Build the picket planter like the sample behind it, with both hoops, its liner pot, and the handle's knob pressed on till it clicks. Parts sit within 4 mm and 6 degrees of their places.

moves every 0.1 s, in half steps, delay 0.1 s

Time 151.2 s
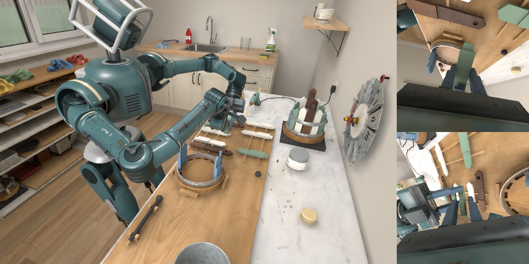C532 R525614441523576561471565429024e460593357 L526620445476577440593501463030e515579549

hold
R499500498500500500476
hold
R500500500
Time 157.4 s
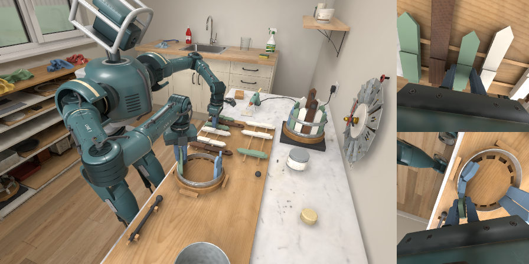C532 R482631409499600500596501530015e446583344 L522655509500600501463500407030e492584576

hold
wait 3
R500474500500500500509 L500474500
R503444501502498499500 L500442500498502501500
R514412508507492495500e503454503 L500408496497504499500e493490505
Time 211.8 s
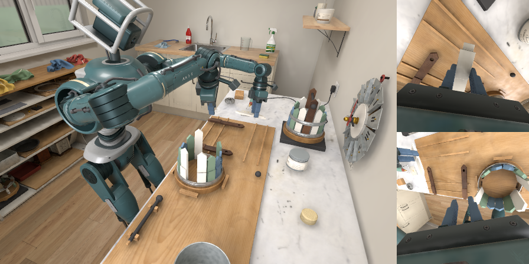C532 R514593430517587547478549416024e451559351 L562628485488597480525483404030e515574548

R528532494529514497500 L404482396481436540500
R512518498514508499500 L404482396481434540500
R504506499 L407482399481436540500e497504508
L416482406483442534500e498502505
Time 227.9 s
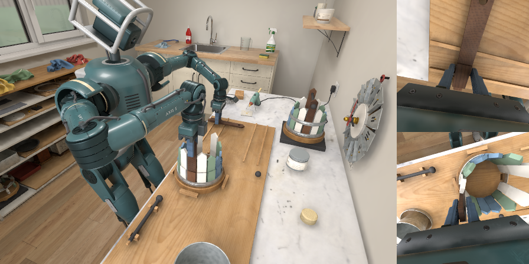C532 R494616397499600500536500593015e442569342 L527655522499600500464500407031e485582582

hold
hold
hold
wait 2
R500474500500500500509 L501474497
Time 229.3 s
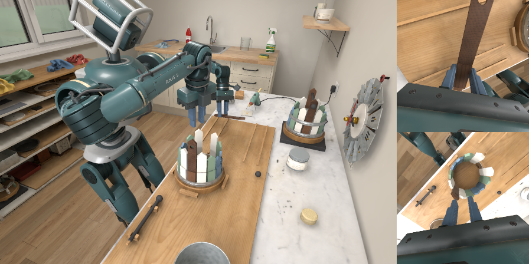C532 R499587403502599516588491547024e443555347 L530631491502591458412481456030e490580578

R525464527526598511500e498482505 L495464371459566482500
R525472527527596515500e498486505 L491468371461562483500
R525480527527596520500e498488505 L489472371462560485500
R525490527528594523500e497492503 L487476378464556486500
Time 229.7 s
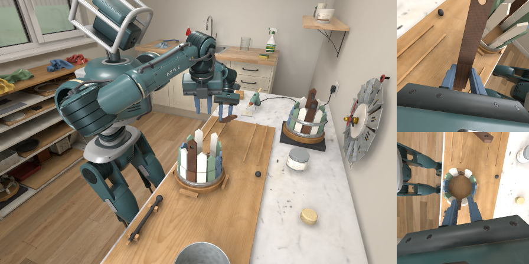C532 R504581408508595530597499477024e442552348 L528624463487576436401487506030e503580567

R525496527530592527500e498496501 L488478391469550486500
R523504525531590531500e497500497 L490484418476536488500
R523510527533590535500e499504496 L492490445484524491500
R523516527534588538500e499506496 L496496474492512497500
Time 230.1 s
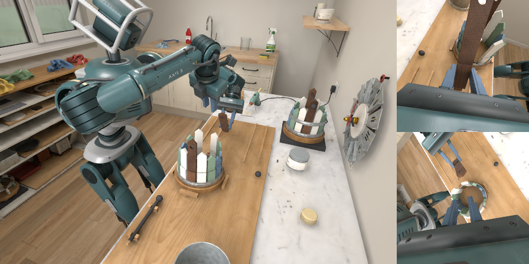C532 R509581414513589544560529425024e442551348 L526621445473565429406499535030e512584554

R525522527535586540500e496506495
R525526525535584540500e495508493
R524526523535582540500e495508493 L501500502500500500500
R520524518530566533500e495506493
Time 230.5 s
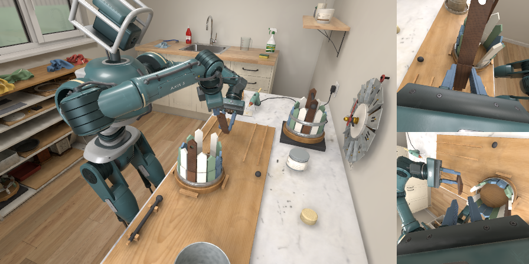C532 R515586419519580556496558419024e442553347 L526620444472564429407500537030e512584553

R516518513523548525500
R507510508514526514500
R503504503504510505500
R500500500
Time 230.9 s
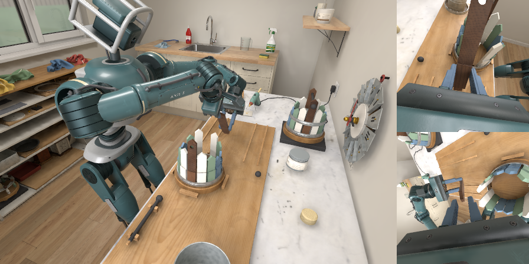C532 R517589421523576560471564429024e441553347 L526620444472564429407499537030e512584553

hold
R501502502
R505514513
R510530526498500501500
R514546537 L500500500
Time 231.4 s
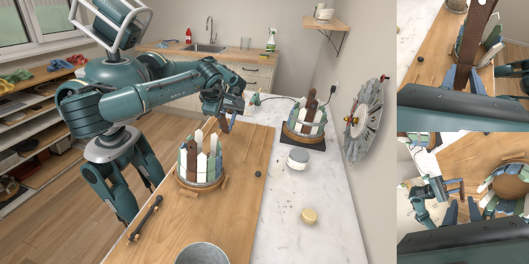C532 R517591423523577560471564429024e443554348 L526620444472564429407499537030e512584553

R517552543
R514548537e529508519
R511536528e522502517
R506518515
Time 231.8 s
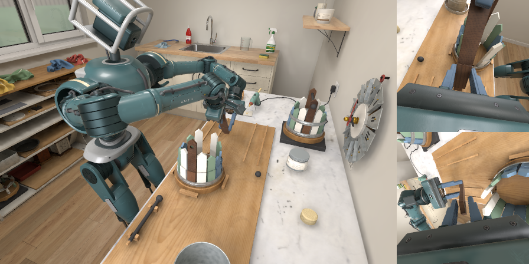C532 R521601431522577559471563428024e449555352 L526620444472564429407499537030e512584553

hold
hold
R498500501500500500476
hold
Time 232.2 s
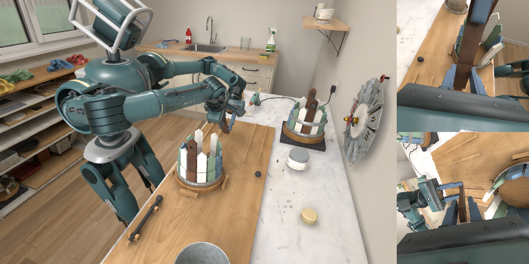C532 R521602432523577559471563428024e450556352 L526620444472564429407499537030e512584553

hold
hold
hold
hold
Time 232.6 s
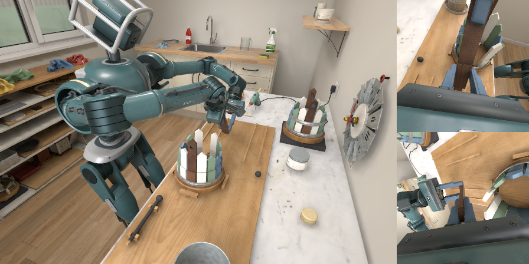C532 R521602432523577559471564428008e450556352 L526620444471564429407499537030e512584553

L500500500500500500513
hold
hold
hold
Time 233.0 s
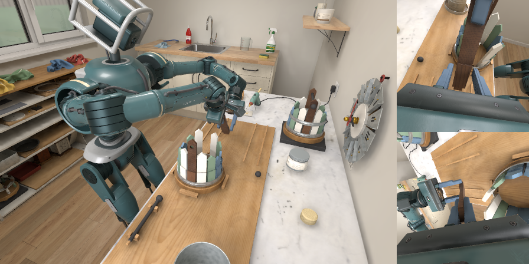C532 R521602432523577559471563428008e450555352 L526620444471564429407499537043e512584553

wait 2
R493494492491500504500 L510486520504500499540
R482490488481500507500 L523474538511500496540
R474488499466500513500 L542474548528500489540
R469494514453498518500 L557488547548500481540e514442471
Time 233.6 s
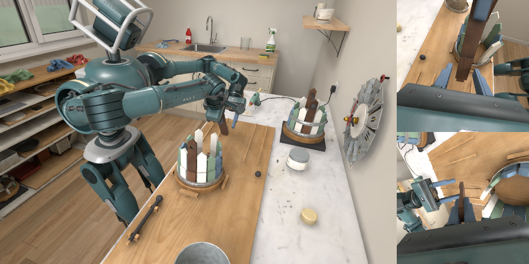C532 R518601431520583552469556423008e450550355 L529617449473569433407499537056e512581554

R471500524448500520500 L565496546560500477540
R472504528446500521500e535436600 L567498545563500475534
R472512522449500518500e532448599 L567496545563500475500
R472518511456500515500e525466580 L563496542560500477500
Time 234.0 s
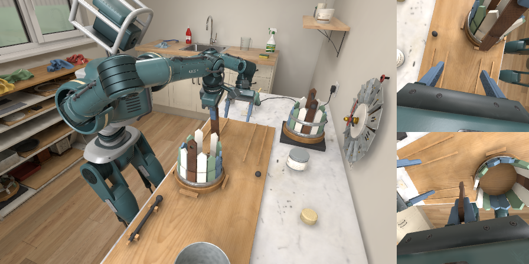C532 R512601436506598517464518408008e457536375 L543616459487594468407499537092e516568542

R476526488474500510500e509488535 L554496533550500480500
R482530470 L539496523537500486500
R490534474499500503500 L520498512520500490500
R496534491
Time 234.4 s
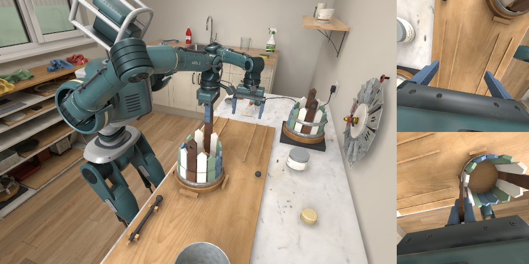C532 R508607433500600500463500407008e458536378 L553615465499600499407499536104e518562532

R500522500 L501500502
hold
hold
hold
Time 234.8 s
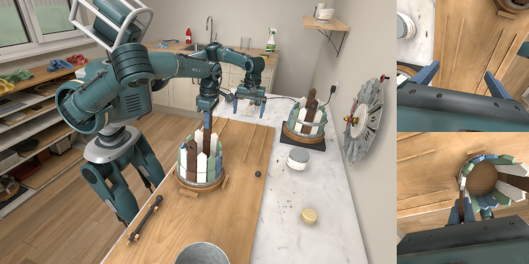C532 R507611432499600500463500407008e459537377 L553615466500600500407500537104e518562532

R501500502499500498500
R500502500499500496500
R500504500497500493500
R501504497496500491500
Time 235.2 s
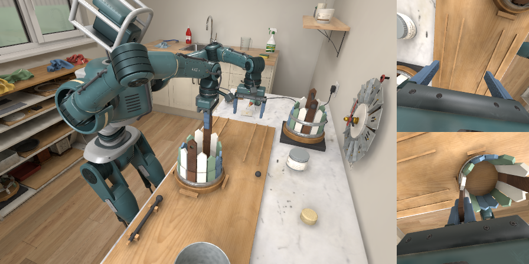C532 R507611432501600499463500407008e459536377 L553615466500600500407500537104e518562532

R503504497496500491500
R503506497
R505510496
R505510496
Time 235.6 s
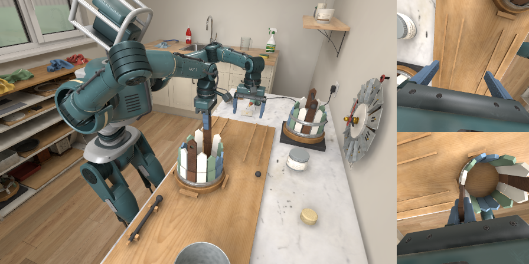C532 R507612433505600499463501407008e458536377 L553615466500600500407500537104e518562532

R505510496
R503512497
R503514497
R502500499500500500500
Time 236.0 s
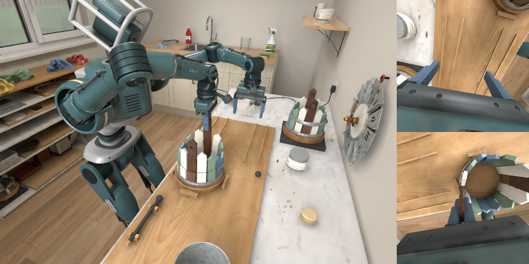C532 R507613432505600499463501407008e458536377 L553615466500600500407500537104e518562532

R503500497499500498500
hold
hold
R502500499497500499500
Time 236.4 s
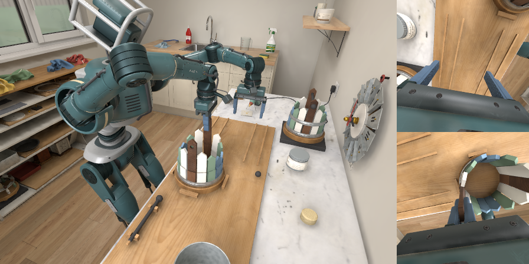C532 R507613432505600499463501407008e458537377 L553615466500600500407500537104e518562532

hold
R503500497
R503498497
R501496497498500501500
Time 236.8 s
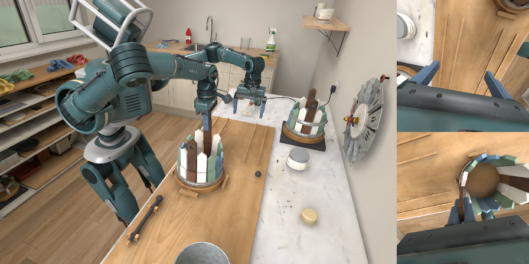C532 R507613432505600499463501407008e458537377 L553615466500600500407500537104e518562532

R502494499499500503500
R500494500500500504500
R498494501502500506500
R498496501502500506500
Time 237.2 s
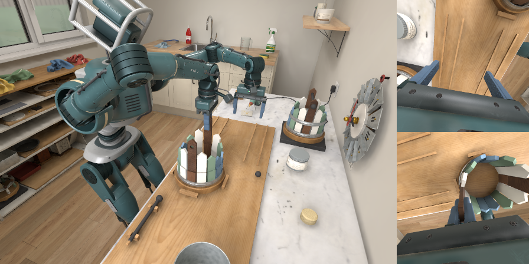C532 R508612432502600499463500407008e459537377 L553615466500600500407500537104e518562532

hold
hold
hold
hold
